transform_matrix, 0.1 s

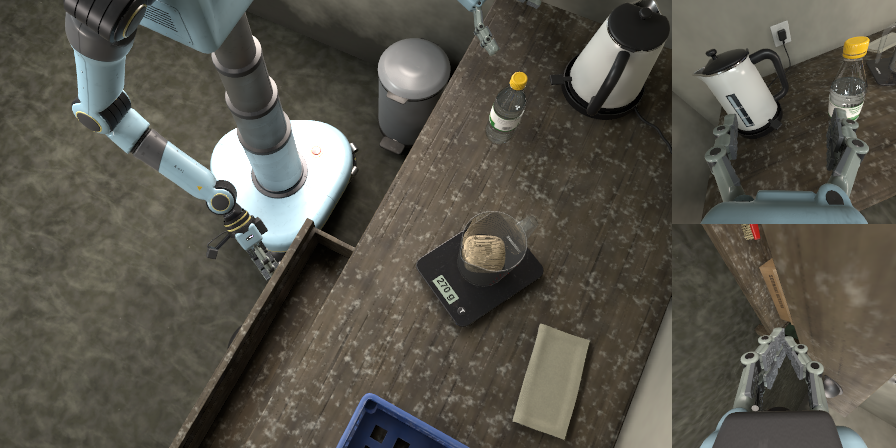R 301 -394 714, 69 -33 -65, 60 -25 76, 0. L 585 248 1056, 93 -21 -29, -29 -91 -28, 104. Camera 706 -618 2099, -22 28 -93, 87 48 -7
right matrix: 0.412 0.600 0.685 0.301 0.911 -0.252 -0.327 -0.394 -0.024 0.759 -0.651 0.714; gripper: 0.000
left matrix: 0.207 -0.293 0.934 0.585 -0.350 -0.913 -0.209 0.248 0.914 -0.284 -0.291 1.056; gripper: 0.104

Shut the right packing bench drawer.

right matrix: 0.412 0.595 0.690 0.323 0.911 -0.249 -0.330 -0.395 -0.025 0.764 -0.644 0.712
left matrix: 0.206 -0.293 0.934 0.585 -0.350 -0.913 -0.209 0.248 0.914 -0.284 -0.291 1.056
